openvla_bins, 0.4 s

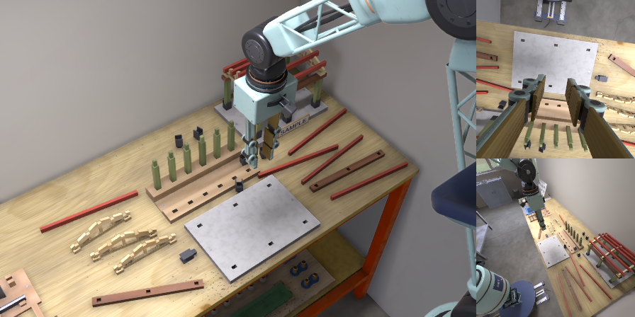R 54 -11 1420, -3 66 75, -80 43 -41, 38. Base. Camera 1379, 3 -66 -75

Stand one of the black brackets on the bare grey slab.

127 150 153 128 128 128 54 128 128 128
